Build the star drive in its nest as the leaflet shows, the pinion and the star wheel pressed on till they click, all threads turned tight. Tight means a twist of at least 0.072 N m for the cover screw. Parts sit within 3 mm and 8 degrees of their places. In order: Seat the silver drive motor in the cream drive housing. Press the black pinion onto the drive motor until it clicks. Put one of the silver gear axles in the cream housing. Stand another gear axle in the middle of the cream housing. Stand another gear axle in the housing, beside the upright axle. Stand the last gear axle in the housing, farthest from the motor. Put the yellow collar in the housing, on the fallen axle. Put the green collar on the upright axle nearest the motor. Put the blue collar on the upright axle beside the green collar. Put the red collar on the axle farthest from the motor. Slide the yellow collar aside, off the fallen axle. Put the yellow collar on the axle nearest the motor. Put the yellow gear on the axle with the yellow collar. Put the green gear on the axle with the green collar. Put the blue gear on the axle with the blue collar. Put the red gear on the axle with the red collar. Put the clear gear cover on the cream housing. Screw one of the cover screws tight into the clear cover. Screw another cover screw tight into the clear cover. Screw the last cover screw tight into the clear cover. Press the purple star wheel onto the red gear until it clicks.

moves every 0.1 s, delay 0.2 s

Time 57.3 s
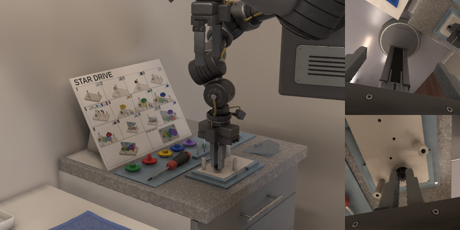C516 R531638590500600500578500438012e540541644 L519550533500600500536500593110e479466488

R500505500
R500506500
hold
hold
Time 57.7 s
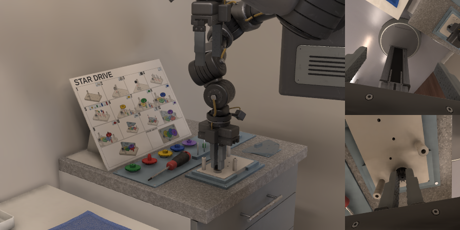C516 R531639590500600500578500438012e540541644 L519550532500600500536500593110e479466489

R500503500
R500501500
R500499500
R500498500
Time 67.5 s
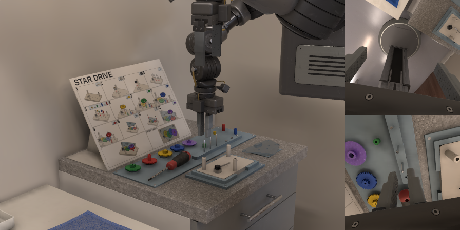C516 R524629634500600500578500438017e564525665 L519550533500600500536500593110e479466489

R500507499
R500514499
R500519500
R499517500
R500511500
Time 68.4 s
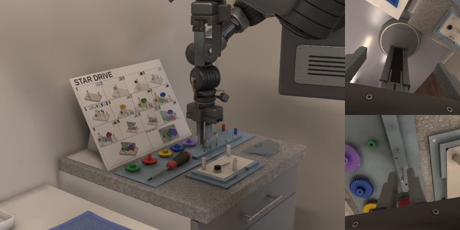C516 R524637634500600500578500438017e563530663 L519550533500600500536500593110e479466489

hold
hold
hold
hold
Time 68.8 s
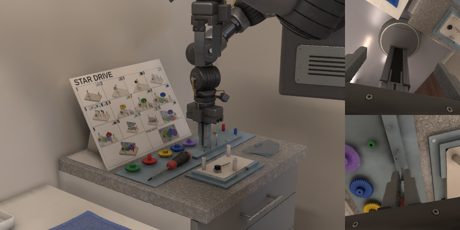C516 R524637634500600500578500438003e563530663 L519550533500600500536500593110e479466489

hold
hold
R500492500
R501484498
R504475491e500483503
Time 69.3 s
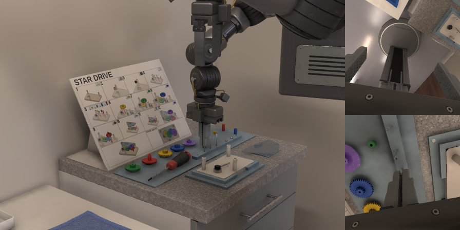C516 R524637634500600500578500438002e563530663 L519550533500600500536500593110e479466489

R508472482
R515479469
R520491458
R522498453
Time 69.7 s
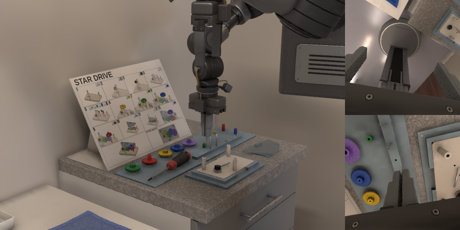C516 R526627629500600500578500438002e563525665 L519550533500600500536500593110e478466489

R522500454
R521501456e474510482
R519503461e473510480
R513508473
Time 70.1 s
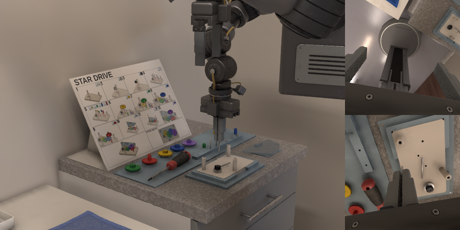C516 R535626610500600500578500438002e557527661 L519550533500600500536500593110e478466489

R508512486
R503509495
hold
hold
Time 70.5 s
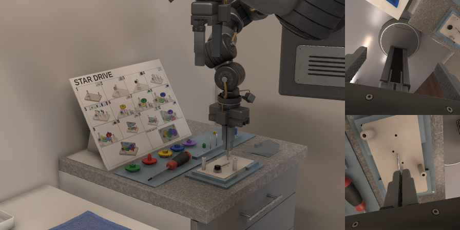C516 R539629601500600500578500438002e549532655 L519550532500600500536500593110e479466489

hold
R500505499
R500511500
R500513500
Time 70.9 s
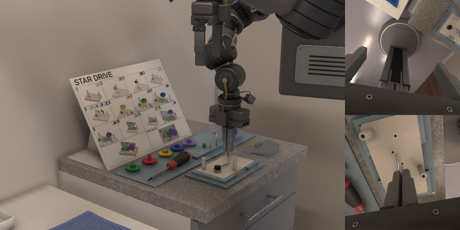C516 R539630601500600500578500438002e549533655 L519550533500600500536500593110e479466489

R500510500
hold
R500502500
hold
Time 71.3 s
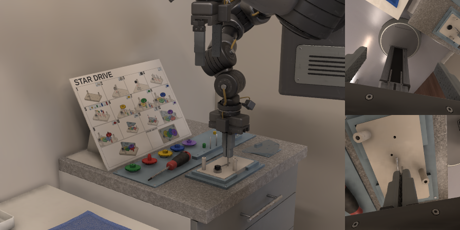C516 R539634601500600500578500438002e550536654 L519550533500600500536500593110e479466489

hold
R500502500
R500504500500500500511
R500504500
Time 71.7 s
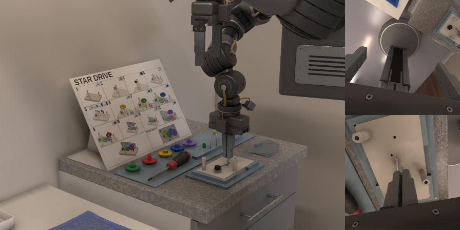C516 R539635601500600500578500438002e550537654 L519550532500600500536500593110e479466489

hold
hold
hold
hold
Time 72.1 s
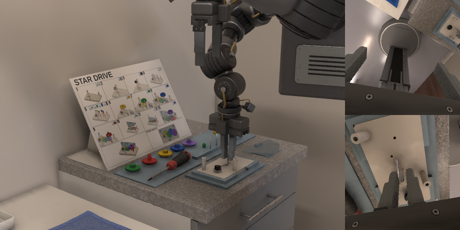C516 R539636601500600500578500438013e551538654 L519550533500600500536500593110e479466489

R500491500
R500481501
R498468507500500500503
R496463515
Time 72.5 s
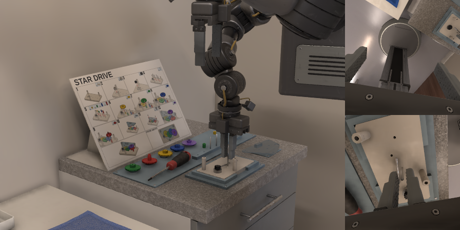C516 R539634601500600500578500438013e550537654 L519550533500600500536500593110e479466489

R492475532
R488494546e532483522
R487507554e535490521
R486512555
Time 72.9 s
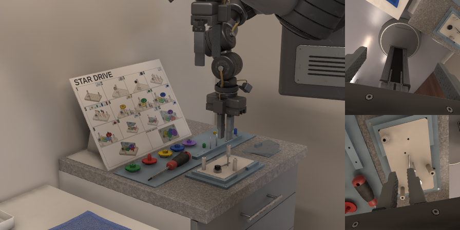C516 R537622610500600500578500438016e554527660 L519550532500600500536500593110e479466489

R486513553
R487512548
R490509536
R493506524
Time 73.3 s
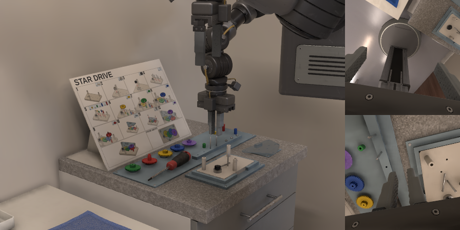C516 R532627632501600499578499438016e567524667 L519550533500600500536500593110e479466489

R497503513
hold
R500500500
hold
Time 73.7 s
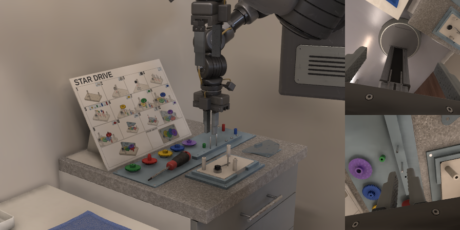C516 R529629641500600500578499438016e571525668 L519550533500600500536500593110e479466489

hold
hold
hold
R500499499
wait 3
R500507500
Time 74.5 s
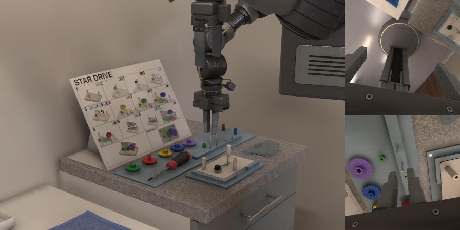C516 R529629641500600500578500438016e571525668 L519550533500600500536500593110e479466489

R500515500
R500519500
R500517500
R500511500
hold
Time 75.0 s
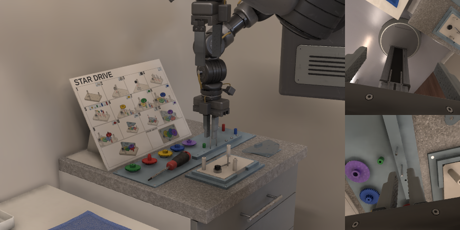C516 R529634641500600500578500438016e570528667 L519550533500600500536500593110e479466489

hold
R500499499500500500483
hold
R500500500
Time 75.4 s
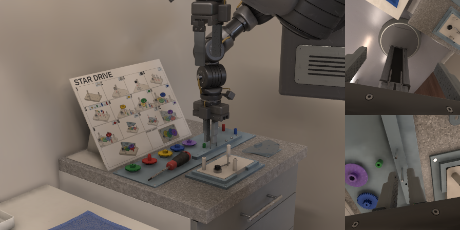C516 R529637641500600500578500438016e570529667 L519550533500600500536500593110e479466489

hold
hold
hold
hold
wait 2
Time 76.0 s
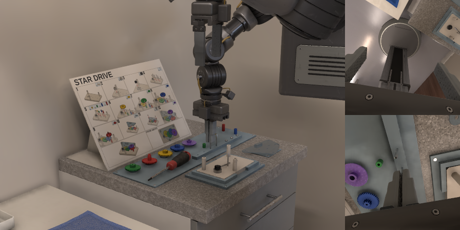C516 R529637641500600500578500438002e570529667 L519550533500600500536500593110e479466489

hold
R501494500e500494501
R501485499e500488502
R504475493
R507471484
R511479470
R515490459
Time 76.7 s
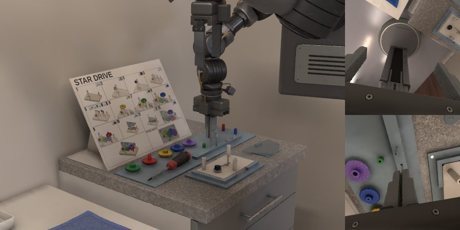C516 R530631640500600500578500438002e570526668 L519550533500600500536500593110e478466489

R517498453
R517500452
R516501455e473509485
R514503461e473509484
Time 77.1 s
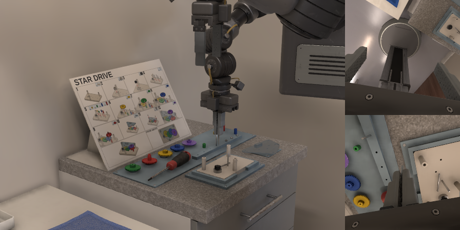C516 R535626625500600500578500438002e567525666 L519550532500600500536500593110e478466489

R510507473
R506511486
R502509495
hold
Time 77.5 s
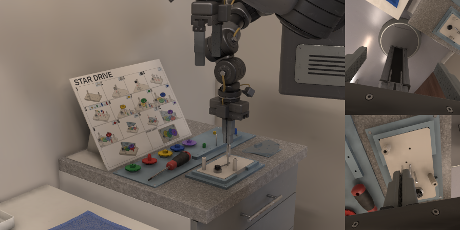C516 R541627609500600500578500438002e557529661 L519550532500600500536500593110e478466489

hold
hold
hold
hold
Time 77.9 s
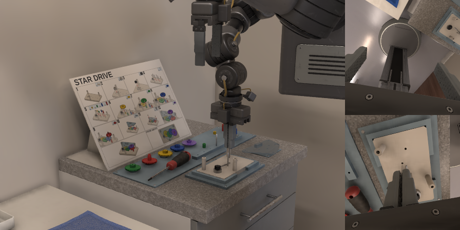C516 R541629608500600500578500438002e557531660 L519550533500600500536500593110e478466489

hold
R500499500
hold
hold
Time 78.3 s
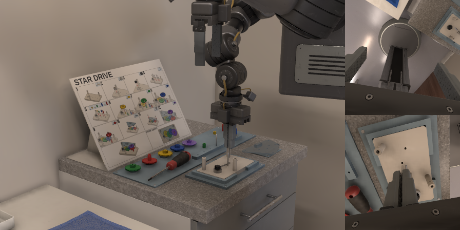C516 R541629608500600500578500438002e557531660 L519550532500600500536500593110e478466489

hold
R500506500
R500512500
R500513500
R500510500
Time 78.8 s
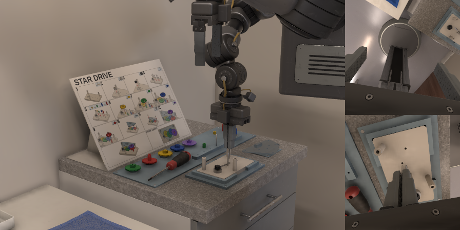C516 R541631608500600500578499438002e557532660 L519550532500600500536500593110e478466489

hold
R500502500
hold
hold
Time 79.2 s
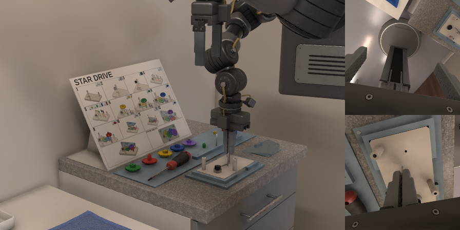C516 R541634608500600500578500438002e557535659 L519550533500600500536500593110e478466489

R500502500
R500504500500500500511
R500504499
hold
hold
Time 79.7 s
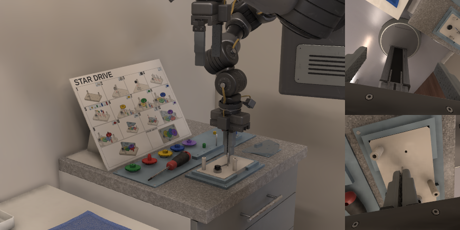C516 R541635608500600500578500438002e557536659 L519550533500600500536500593110e478466489

hold
hold
R500491500
R500481501
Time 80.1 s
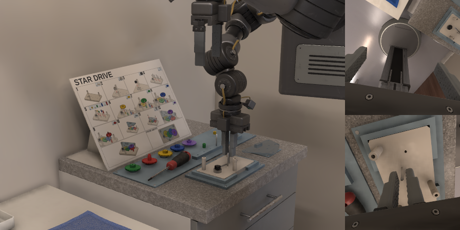C516 R541636608500600500578500438013e557536659 L519550533500600500536500593110e478466489

R499469507500500500503
R498464515
R495475531e522473517
R493493545e533483519
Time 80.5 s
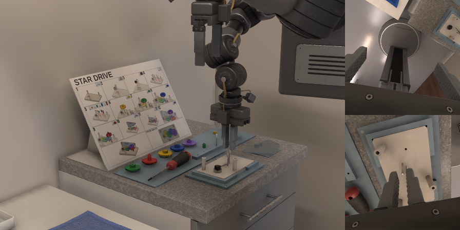C516 R541629609500600500578500438016e558531660 L519550533500600500536500593110e478466489

R491507554500500500500e536492517
R491512556
R492514553
R492512547
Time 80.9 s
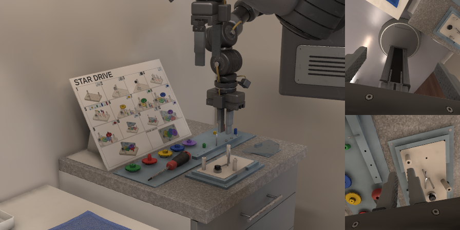C516 R538623625500600500578500438016e569523667 L519550532500600500536500593110e478466489

R493509536
R496506524
R498503513
hold
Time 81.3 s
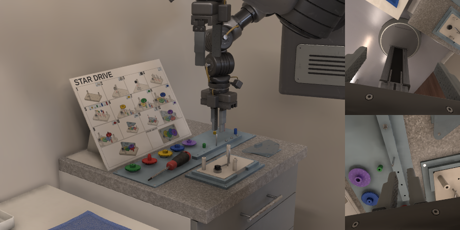C516 R535628644500600499578499438016e578524670 L519550533500600500536500593110e478466489

hold
hold
R500507499
R500514499
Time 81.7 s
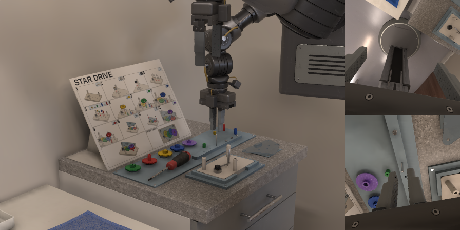C516 R535629648500600500578500438016e579524670 L519550533500600500536500593110e478466489

R500518500
R500517500
R500511500
hold
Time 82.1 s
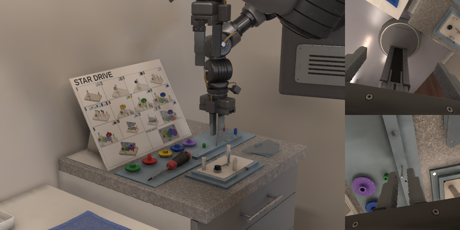C516 R535635648500600500578500438016e578527670 L519550533500600500536500593110e478466489

R500500500
R500500500501500500483
R500500500
R500500500500500500500
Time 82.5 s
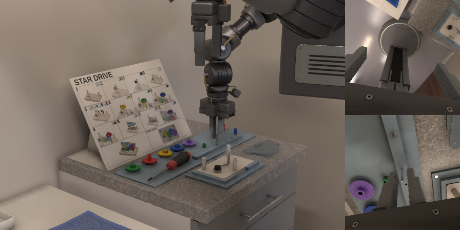C516 R535637648500600500578500438016e577528669 L519550533500600500536500593110e478466489

hold
hold
hold
R500491499e499493501
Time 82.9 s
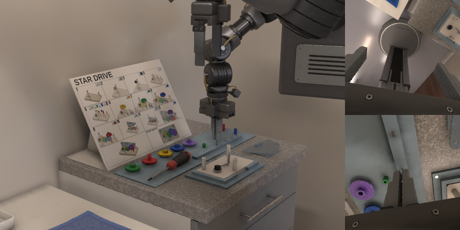C516 R535637648500600500578500438002e577528669 L519550533500600500536500593110e478466489

R501482497e502487503
R505475486
R511474472
R515477460
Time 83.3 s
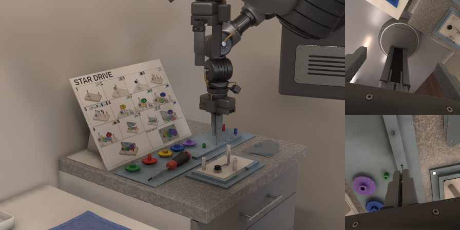C516 R535632647500600500578500438002e577526670 L519550533500600500536500593110e479466489

R518482452
R519486449
R519489449e472501490
R517501455
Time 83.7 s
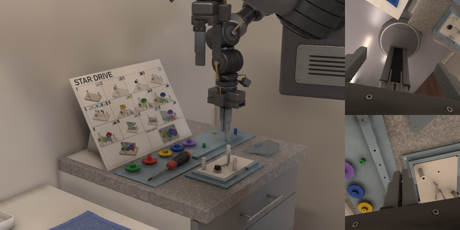C516 R541623630500600500578501438002e576523670 L519550533500600500536500593110e478466489

R514513462
R509520476
R504519490
R501513499
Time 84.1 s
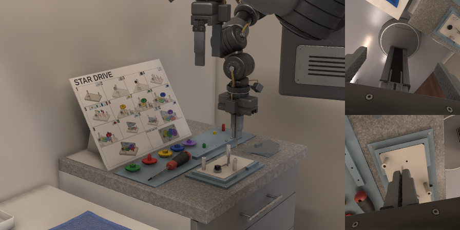C516 R548625612500600500578500438002e565527665 L519550532500600500536500593110e479466489

hold
hold
hold
R500505499
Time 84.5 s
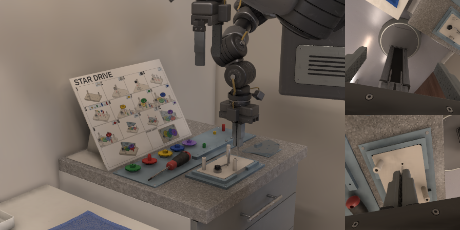C516 R548630612500600500578500438002e563532663 L519550533500600500536500593110e479466489

R500511499
R500513500
R500510500
R500505500
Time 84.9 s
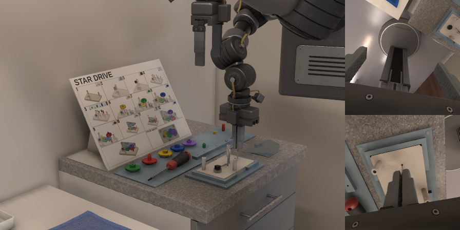C516 R548632611500600500578500438002e564533663 L519550532500600500536500593110e479466489

hold
hold
R500503500
R500505500500500500511
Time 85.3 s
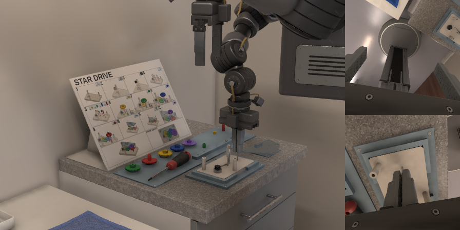C516 R548634611500600500578500438002e564535663 L519550533500600500536500593110e479466489

hold
hold
hold
hold
